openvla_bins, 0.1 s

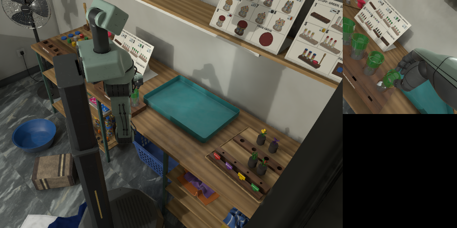R -237 -164 1978, 1 67 75, 43 -68 60, 27, tips 19 33 149, 31 79 150, 8 80 150, -14 48 79. Base. Camera 1400, 3 -74 -68

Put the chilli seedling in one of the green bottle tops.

142 134 120 127 130 131 99 127 126 128 128 131 128 127 131 128 128 128 128 128 128 128
